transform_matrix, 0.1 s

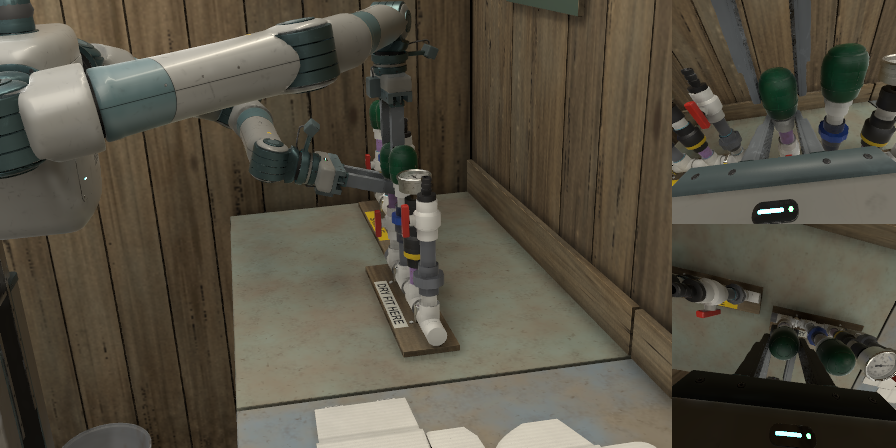R 671 179 265, 0 1 -100, 6 -100 -1, 52. L 675 179 204, 96 -1 -29, -1 -100 0, 38. Base. Camera 375 -1248 682, 11 93 -36, 99 -14 -6
right matrix: 0.998 0.063 0.000 0.671 0.063 -0.998 0.005 0.179 0.000 -0.005 -1.000 0.265; gripper: 0.052
left matrix: 0.294 -0.010 0.956 0.675 0.000 -1.000 -0.011 0.179 0.956 0.003 -0.294 0.204; gripper: 0.038
base: 0.000 0.000 0.000

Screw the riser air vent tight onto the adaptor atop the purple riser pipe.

right matrix: 0.835 -0.551 0.002 0.671 -0.551 -0.835 0.003 0.179 0.000 -0.004 -1.000 0.265; gripper: 0.043
left matrix: 0.293 -0.008 0.956 0.675 0.002 -1.000 -0.009 0.180 0.956 0.005 -0.293 0.203; gripper: 0.028
